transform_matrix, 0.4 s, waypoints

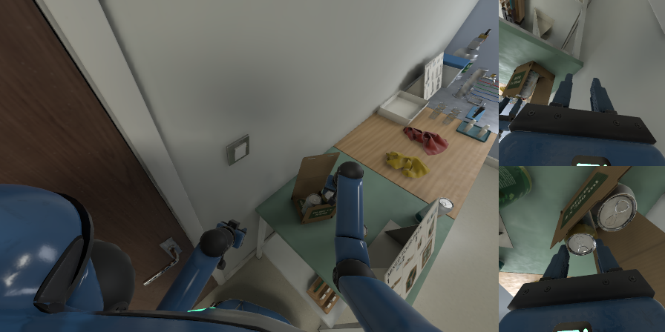R 651 -188 187, 26 -3 -97, 12 99 0, 51. L 381 148 186, 56 -9 -82, 15 99 0, 36. Base. Camera 105 22 918, 62 19 -76, 29 -96 0
right matrix: -0.957 0.124 0.260 0.651 0.121 0.992 -0.030 -0.188 -0.262 0.003 -0.965 0.187; gripper: 0.051
left matrix: -0.813 0.155 0.562 0.381 0.126 0.988 -0.090 0.148 -0.569 -0.002 -0.822 0.186; gripper: 0.036
base: 0.000 0.000 0.000

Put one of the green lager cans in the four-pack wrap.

right matrix: -0.958 0.124 0.260 0.650 0.121 0.992 -0.030 -0.188 -0.262 0.003 -0.965 0.182; gripper: 0.041
left matrix: -0.812 0.155 0.562 0.381 0.126 0.988 -0.090 0.148 -0.569 -0.002 -0.822 0.186
